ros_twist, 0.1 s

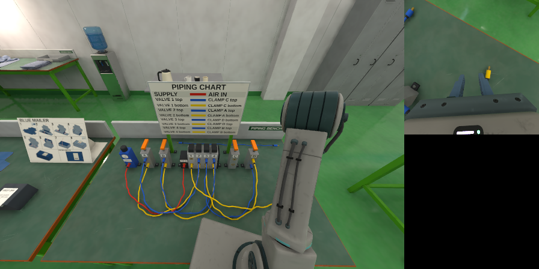R 471 -183 82, 33 -25 -91, -62 -79 0, 32. Base. Camera 3 173 764, 70 20 -69, 27 -96 0

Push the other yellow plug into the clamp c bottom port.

twist: {linear: {x: -0.088, y: -0.094, z: -0.086}, angular: {x: 0.05, y: 0.00, z: -0.68}}
gripper: {position: 0.029}
cmd_vel: {linear: {x: 0.000, y: 0.000}, angular: {z: 0.00}}
